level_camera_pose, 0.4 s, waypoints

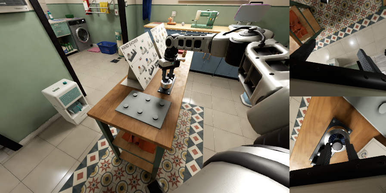R 138 355 552, 0 100 0, -92 0 -40, 36. L -388 177 36, 0 100 0, -89 0 -45, 110. Base. Head -27 43. Camera 454, 0 68 73, 100 0 0
R534589388500600500408500460036 L403544259500600500411500455110 B500500500 E500500

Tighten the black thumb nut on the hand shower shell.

R535589388500600500481500402036
